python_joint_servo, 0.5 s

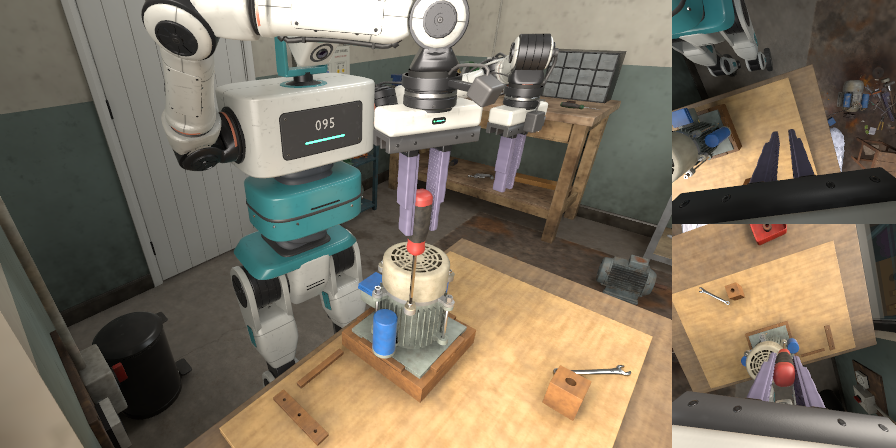R joints 137 9 -126 74 -38 84 62, 482 -61 331, 0 0 -100, -27 -96 0, 28. L joints 113 62 -90 111 107 -105 52, 396 293 270, 0 0 -100, -1 100 0, 18. Torso joints 388. Base. Camera 806 -425 597, -72 49 -49, 57 82 -2
right.servo_j([2.398, 0.153, -2.198, 1.292, -0.666, 1.474, 1.088])
right.gripper.move(0.028)
left.servo_j([1.964, 1.082, -1.566, 1.935, 1.876, -1.830, 0.905])
left.gripper.move(0.018)
torso.move(0.388)
base.move(0.000, 0.000, 0.000)

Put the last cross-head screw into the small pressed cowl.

right.servo_j([2.406, 0.150, -2.213, 1.299, -0.655, 1.466, 2.194])
right.gripper.move(0.000)
left.servo_j([1.964, 1.081, -1.565, 1.933, 1.876, -1.831, 0.904])
